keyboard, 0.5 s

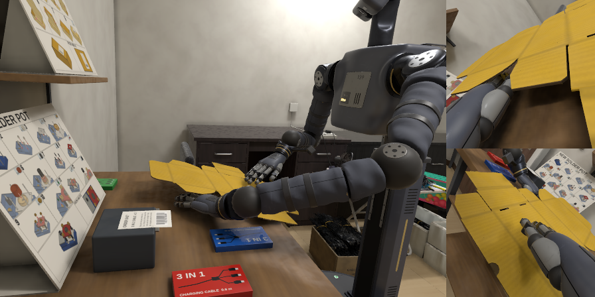R 184 365 994, -16 97 -17, -68 -24 -69, 30, tips 55 104 74, 27 143 97, 5 153 102, -17 145 98, -40 120 88. L -37 394 750, -28 91 30, 62 41 -67, 29, tips 55 -104 74, 26 -143 97, 4 -153 102, -17 -145 97, -39 -121 88. Base. Camera 1133, 1 22 98, 100 -5 0

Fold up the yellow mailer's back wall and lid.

R> a11 f38 s27 e3 L> d4 r3 w2 k1 e3 l1
